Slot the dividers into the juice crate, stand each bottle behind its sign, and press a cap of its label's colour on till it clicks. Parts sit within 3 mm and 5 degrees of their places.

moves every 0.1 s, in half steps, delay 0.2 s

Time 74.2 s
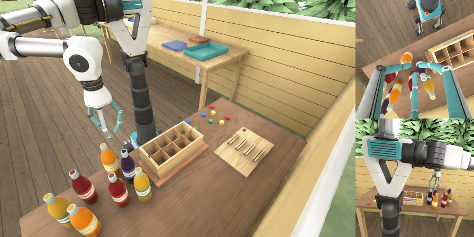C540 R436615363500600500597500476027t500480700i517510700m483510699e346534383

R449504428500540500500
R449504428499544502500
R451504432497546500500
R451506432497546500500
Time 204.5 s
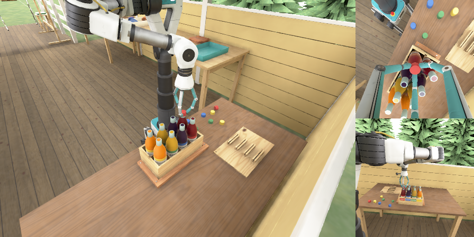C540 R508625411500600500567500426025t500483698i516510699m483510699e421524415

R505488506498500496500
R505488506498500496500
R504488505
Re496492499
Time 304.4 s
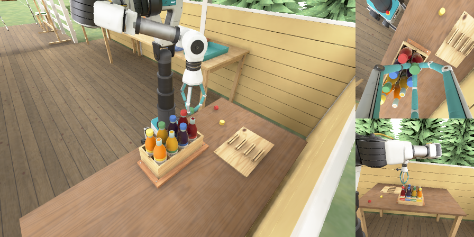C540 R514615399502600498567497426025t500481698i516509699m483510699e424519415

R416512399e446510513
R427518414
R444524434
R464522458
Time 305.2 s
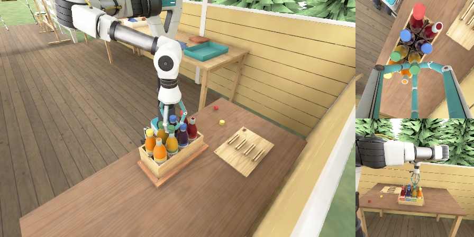C540 R495620376502600498567497426025t500481698i516509699m483510699e414521417

R502500504
R503502502
R505506504502500501500
R505508504
R504510505
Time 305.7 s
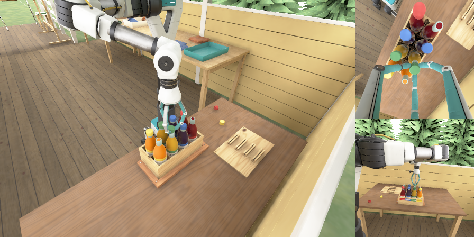C540 R495620376502600497567497426025t500481698i516509699m483510699e414522417

R502512504
R500514503
R500514503
R500514503
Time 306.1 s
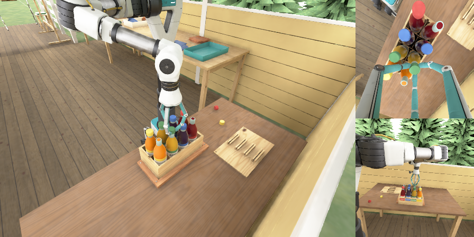C540 R495622376502600498567498426025t500481698i516509699m483510699e415523417

R502514504
hold
R500504503
R500500503
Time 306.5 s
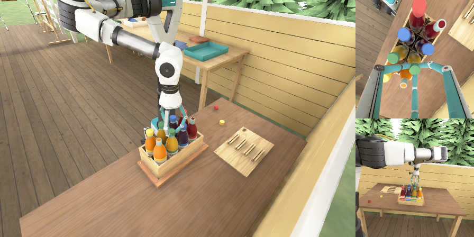C540 R495625376502600498567498426025t500481698i516509699m483510699e415524416

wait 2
Rt500509497i486492495m514492495
Rt500501500i500500501m500500501
Rt500499500i501500500m499500500
Rt500499500i501501500m499501500
Rt500498499i501501499m499501499
Rt500498500i502501500m498501500
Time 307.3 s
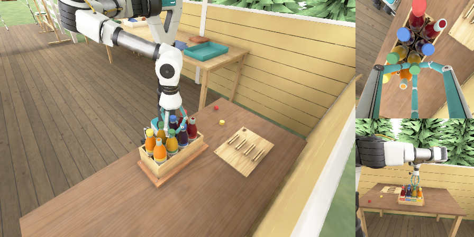C540 R496626376502600498567497426029t500479698i518510700m481511699e416524416

Rt500498500m498501500
Rt500499501i503502500m498501500
R500492503t500499501
R500484503t500499501
R500474503502500501500t500498500m499500500
R500464503503500502500t500499500
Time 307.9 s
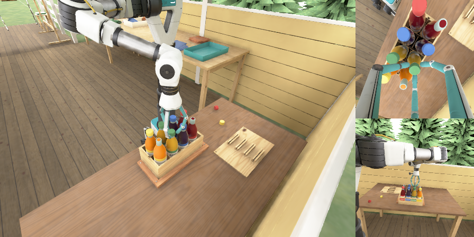C540 R496626376502600498567498426036t500476699i521512699m479512699e415524416

R500464503502500504500
R502474504
hold
hold
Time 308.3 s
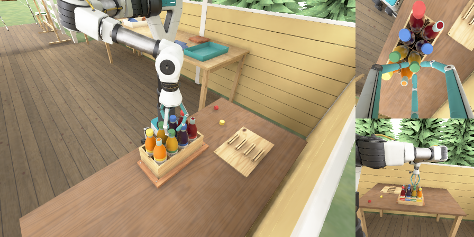C540 R495621376501600500567499426037t500475699i522513699m478512699e416522416

R500496503
hold
Rt500506501i494496501m506497501
Rt500505501
Rt500506501i493496501m506497501
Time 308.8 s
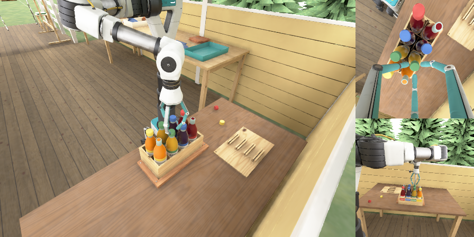C540 R496620376500600500567500426034t500477699i521512700m479512699e416522416

Rt500508500i492496499m507496500
Rt500508499m507496499
Rt500506499
hold
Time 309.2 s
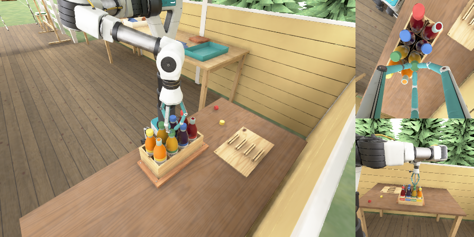C540 R496620376500600500567500426016t500485700i512507700m487508700e416522416

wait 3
R500504503
R500512500e507504498
R500520500e510504497
R502522501
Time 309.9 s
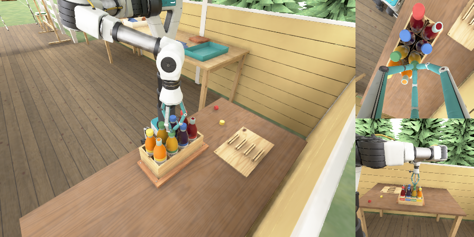C540 R495621376500600500567500426009t500489699i510506699m491506699e416522416

R499530504m500500501
R498536503t500500501i500500501m500501501
Rt500500502i499500502m500501502
Rt500501502m499502502
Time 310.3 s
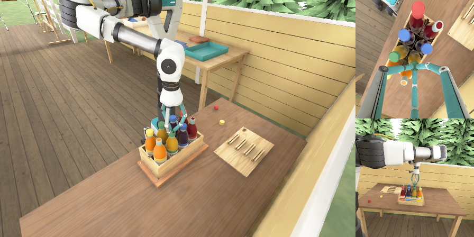C540 R496621376500600499567499426009t500489699i510505699m491505699e417522416

R499524502m500502502
R498512503
R499502502
R498494503
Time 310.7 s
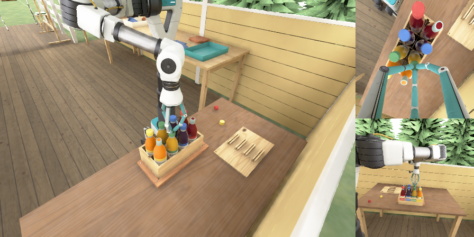C540 R496621376500600499567499426008t500489700i509505700m491505700e417522416

R498492503m499501499
Rm498501498
Rm499499498
R501494506m500499500
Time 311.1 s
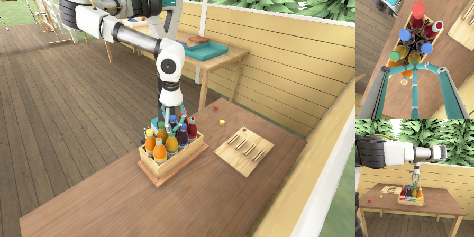C540 R495621376500600500567500426008t500490701i509505701m490506699e416522416

hold
hold
hold
Rt500499499i501500499
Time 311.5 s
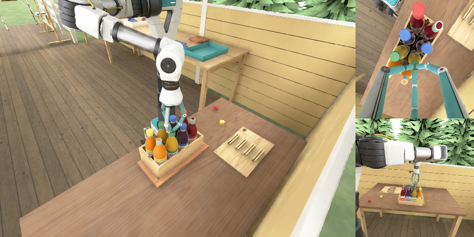C540 R496620376500600500567500426008t500490701i509505701m490505699e416522416

Rt500494499i506503499m495503500
Rt500488499i510506499m491506500
Rt500485499i513508499m487508500
Rt500490500
Ri505503500
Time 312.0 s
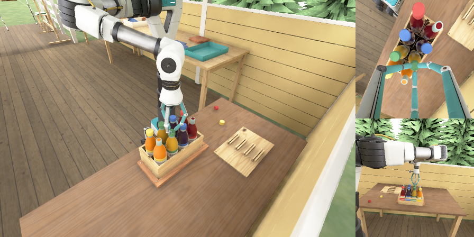C540 R496620376500600500567500426030t500478699i518511699m482511699e416522416

hold
R499506504
R499512504
R499520504
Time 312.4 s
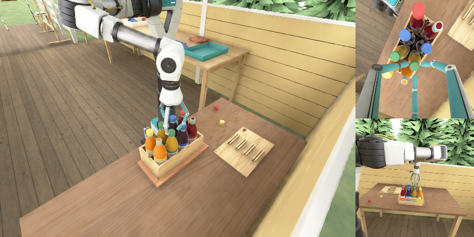C540 R496621376500600500567500426041t500473700i523514699m476514699e416522416

R501520506
R501516506
R501512506
hold
